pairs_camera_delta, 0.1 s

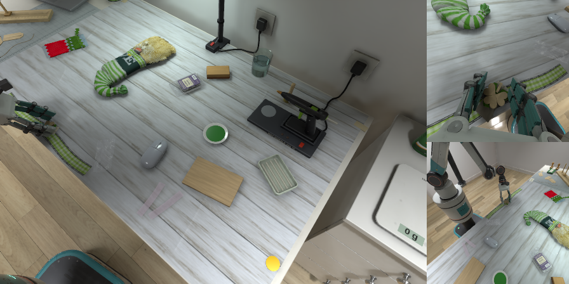R -554 -66 813, 56 27 78, 30 82 -49, 56. Camera 1463, 0 -51 -86

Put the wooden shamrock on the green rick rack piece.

position x=+0 y=+1 z=+1 rotation rx=+0.0 ry=+0.0 rz=+0.0 grip=-6
